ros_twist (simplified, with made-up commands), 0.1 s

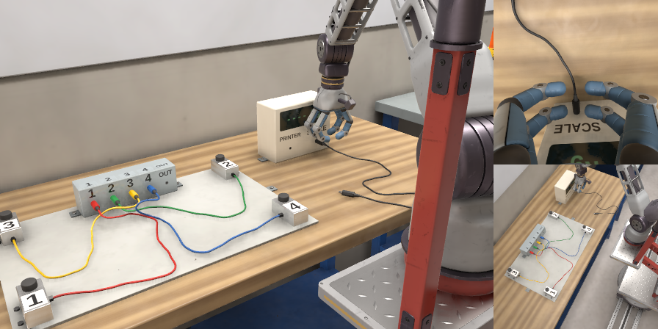R 808 -202 938, 4 0 -100, 6 100 0, 23, tips 18 -19 131, 18 20 131, -18 20 130, -18 -20 131. Camera -97 641 1398, 78 -49 -40, -54 -84 -3

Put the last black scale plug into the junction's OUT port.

twist: {linear: {x: -0.045, y: -0.001, z: 0.057}, angular: {x: 0.00, y: 0.00, z: 0.00}}
gripper: {position: 0.023}
thumb: {thumb_x: 0.000, thumb_y: 0.000, thumb_z: 0.000}
index: {index_x: 0.000, index_y: 0.000, index_z: 0.000}
middle: {middle_x: 0.000, middle_y: 0.000, middle_z: 0.000}
ring: {ring_x: 0.000, ring_y: 0.000, ring_z: 0.000}
